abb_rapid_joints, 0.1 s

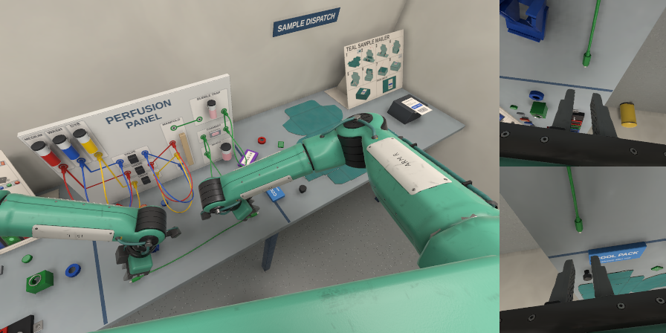R joints 71 12 -112 96 -125 101 -19, 502 -85 85, 23 -54 -81, 93 38 1, 22. L joints 77 40 -123 118 -113 94 15, 358 290 85, -17 54 -82, -96 -28 1, 22. Torso joints 775. Base. Camera 131 -11 760, 62 -11 -78, -17 -99 0
T_ROB_R: MoveAbsJ [71.5,12.1,-111.6,95.9,-125.0,101.3,-18.9], vmax, fine, tool0;
T_ROB_R: g_MoveTo 22.3;
T_ROB_L: MoveAbsJ [76.6,39.7,-123.3,118.4,-112.8,93.6,14.7], vmax, fine, tool0;
T_ROB_L: g_MoveTo 22.3;
Set_torso [775.0];
Set_base [0.0,0.0,0.0];

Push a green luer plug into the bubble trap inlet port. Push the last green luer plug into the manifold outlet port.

T_ROB_R: MoveAbsJ [69.7,11.2,-112.1,93.0,-125.4,100.3,-17.8], vmax, fine, tool0;
T_ROB_L: MoveAbsJ [74.3,39.3,-123.2,115.6,-113.1,92.0,15.7], vmax, fine, tool0;
Set_base [0.1,0.1,0.0];
